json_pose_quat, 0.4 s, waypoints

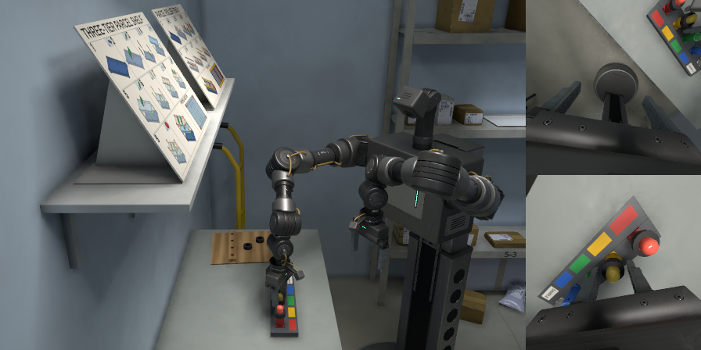R 566 -76 77, 0 0 -100, 87 49 0, 47. L 369 117 286, 0 0 -100, 0 -100 0, 110. Base. Camera 1267 1041 1060, -46 -80 -37, -87 50 -1
{"right": {"position": [0.566, -0.076, 0.077], "rotation": [0.002, 0.504, 0.864, 0.000], "gripper": 0.047}, "left": {"position": [0.369, 0.117, 0.286], "rotation": [0.000, 1.000, 0.001, 0.000], "gripper": 0.110}, "base": [0.000, 0.000, 0.000]}

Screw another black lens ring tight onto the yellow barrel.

{"right": {"rotation": [0.002, 0.504, 0.863, 0.000], "gripper": 0.031}, "left": {"position": [0.368, 0.118, 0.286]}, "base": [0.000, 0.000, -0.001]}
